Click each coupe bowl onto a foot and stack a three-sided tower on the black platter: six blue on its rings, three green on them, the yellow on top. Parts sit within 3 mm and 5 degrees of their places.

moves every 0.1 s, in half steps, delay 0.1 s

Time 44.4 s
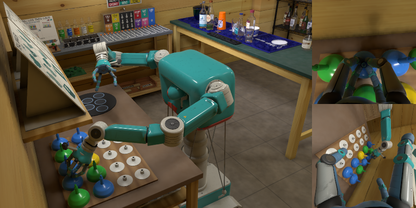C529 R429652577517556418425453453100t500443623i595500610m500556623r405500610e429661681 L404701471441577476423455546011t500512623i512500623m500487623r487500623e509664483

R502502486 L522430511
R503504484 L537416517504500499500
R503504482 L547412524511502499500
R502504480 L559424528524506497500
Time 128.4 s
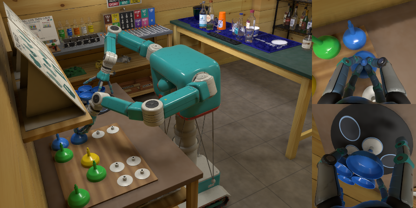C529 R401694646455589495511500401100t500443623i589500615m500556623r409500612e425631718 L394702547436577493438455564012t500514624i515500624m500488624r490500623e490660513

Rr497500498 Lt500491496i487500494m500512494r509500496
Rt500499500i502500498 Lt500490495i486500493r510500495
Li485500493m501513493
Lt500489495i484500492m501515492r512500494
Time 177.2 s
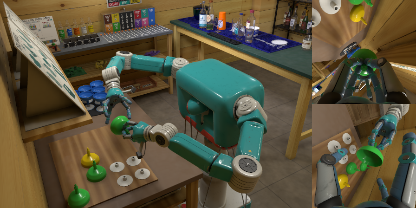C529 R449662514517556419425454452100t500444623i596500608m500557623r404500608e450643628 L462667491425529560438502422009t500510621i510500622m500487623r487500623e565665422

Li491502496m499514493r515502492
Li491502496m499514493r515502492
Li491502496m499514493r515502492
Li491502495m499514492r515502491
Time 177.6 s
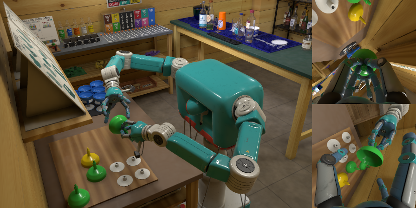C529 R449662514517556419425453453100t500444623i596500608m500557623r404500608e449642628 L461666491425529560438501422009t500510621i510500622m500487623r487500623e561665421

Li491502495m499514492r515502492
Li491502495m499514492r515502492
Li491502495m499514492r515502491
Li491502495m499514492r515502491
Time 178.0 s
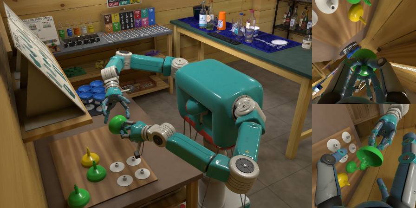C529 R449662514517556419425453453100t500444623i596500608m500557623r404500608e449643628 L461666491426529560438501422009t500510621i510500622m500487623r487500623e561665421

Li491502495m499514492r515502491
R502498499498498499500 Li491502496m499514493r515502492 B500500500
R500500494497496497500 Li491502496m499514493r515502492
R496504484493494496500 Li491502496m499514493r515502492
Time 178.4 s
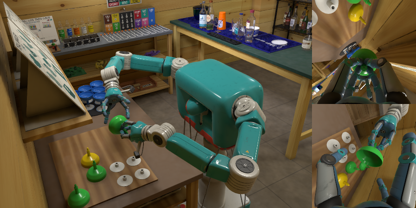C529 R449662514518555418425453452100t500444623i596500608m500557623r404500608e448643628 L461666491425529560438501422009t500510621i510500622m500487623r487500623e561665421

R497508476488488492500 Li491502495m499514492r515502491
R496510470486486490500 Lt500495498i491502495m499514492r515502492
R500510466488486492500 Li491502495m499514492r515502492
R505506468491490495500 Li491502495m499514492r515502491
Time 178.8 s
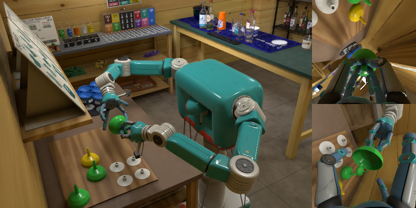C529 R448664508528547416427454450100t500444623i596500608m500557623r404500608e447651623 L461666491426529560438501422010t500510622i510500622m500487623r487500623e561665421

R512502472495494496500 Lt500494497i491503495m499514492r515502491
R513498479t500507500m500493500 Li491503495m499514492r515502491
R510498488t500512500m500488500 Li491503495m499514492r515502492
R506498495m500489500 Li491503496m499514493r515502492
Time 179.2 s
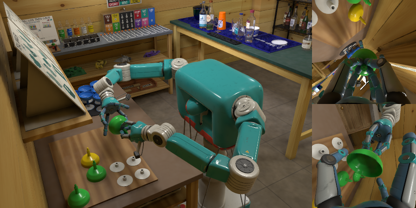C529 R450665502533543416428454448093t500447623i596500608m500554623r404500608e447656616 L461666491425529560438501422009t500510622i510500622m500487623r487500623e561665421

Rt500497500m500488500 Li491503495m499514492r515502492
R502496499t500492500m500488500 Li491503495m499513492r515503492
Rt500499500m500497500 Li491503495m499514492r515503491
Rt500506500i499500501m500494499r503500503 Li491503496m499514493r515503492
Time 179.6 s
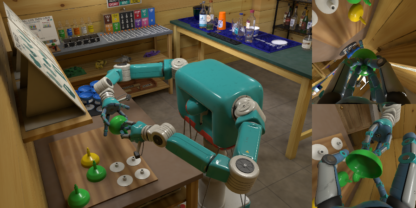C529 R450665501533543416428454448082t500446623i596500608m500542624r404500608e447656616 L461666491426529560437501422009t500510622i510500622m500487623r487500623e561665421

Rt500510500i496500503m500490498r505500504 Li491503496m499514493r515502492
Ri495500504m500489498r505500504 Li491503496m499514493r515503492
Rt500512499i495500504m500484497r505500504 Li491503496m499514493r515503492
Ri495500504m500484497r505500504 Li491503495m499514492r515503491
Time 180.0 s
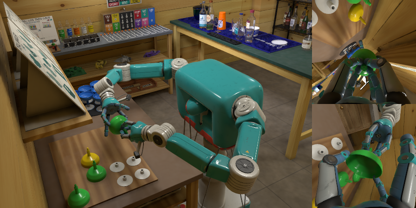C529 R450665501533543416428454448077t500450623i592500611m500541623r409500612e447656616 L461666491426529560437501422009t500510622i510500622m500487623r487500623e561665421

Rt500512499i495500504r506500504 Li491503495m499514492r515503491
Rt500511499i494500504r506500504 Li491503495m499513492r515503491
Ri494500504r506500504 Lt500497499i495502498m499508497r509501496
Ri494500503r506500503 Lt500499500i499500500m500501500r501500500
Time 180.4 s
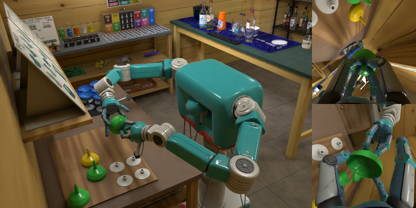C529 R450665501533543416428454448075t500452623i586500616m500540623r415500617e447656616 L461666491426529560437501422009t500510622i510500622m500487623r487500623e561665421

Ri494500503r506500503 Lt500501500i501500500m500499500r499500500
Lt500503500i503500500m500498500r498500500
Ri497500502m500485497r505500502 Lm500498499r498500499
hold
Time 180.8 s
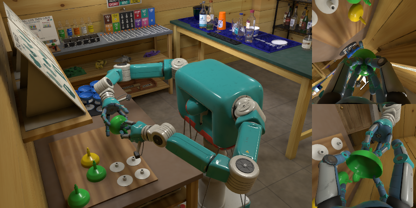C529 R450665501533543416428454448076t500451623i580500619m500540623r421500620e447656616 L461666491425529560438501422014t500512622i512500623m500485624r485500623e561665421

Ri497500502
Ri496500502 Lt500502500i503500500m500499500
L502498499t500509501i510500501m500493501r493500501
R501496502 L506498495t500510501i511500501m500491501r492500501
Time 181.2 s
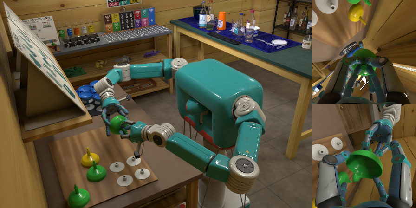C529 R450665501533543416428454448076t500451623i577500621m500541623r424500621e447656616 L461666491426529560437501422017t500515622i514500623m500484623r483500623e561665421

R498496506 L515496486m500493500
R495496509 L526492474t500504500r496500500
R495498511 L539490459494500498500
R495498511 L549488446485498495500m500499500
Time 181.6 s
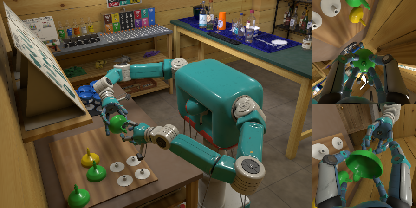C529 R449665503533543416428454448076t500451623i576500622m500540623r424500621e447656616 L465666487426529560438501422034t500524623i524500624m500476623r476500623e565665420

R498498508499494504500 L552486438469496493500
R503500503498484508500 L549488433453494488500
R511502493498472514500 L546490430442496485500
R521506479499460523500 L543492427434498484500
